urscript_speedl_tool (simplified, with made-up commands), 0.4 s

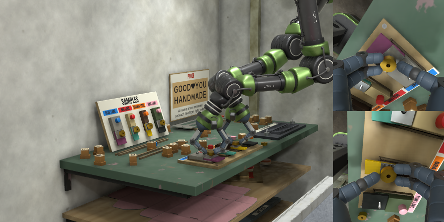R 249 397 1720, -6 100 1, -96 -6 29, 22, tips 0 -22 129, 12 17 130, -12 17 130. L 146 398 1571, 5 100 0, -100 5 -2, 21, tips 0 22 129, 12 -16 130, -12 -16 131. Base. Camera 435, 0 16 99, 100 1 0

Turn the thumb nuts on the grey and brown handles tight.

right: speedl(in_tool([0.000, -0.001, 0.006, 0.00, -0.03, 0.51]), a=5)
right: rq_move(249)
right: set_thumb([0.000, 0.014, -0.005])
right: set_index([0.000, -0.002, -0.003])
right: set_middle([0.000, -0.004, -0.003])
left: speedl(in_tool([-0.002, -0.001, 0.009, 0.01, 0.09, 1.59]), a=5)
left: rq_move(251)
left: set_thumb([0.000, -0.010, -0.005])
left: set_index([0.000, 0.010, -0.004])
left: set_middle([0.000, 0.008, -0.005])
set_base([0.000, 0.000, 0.000])
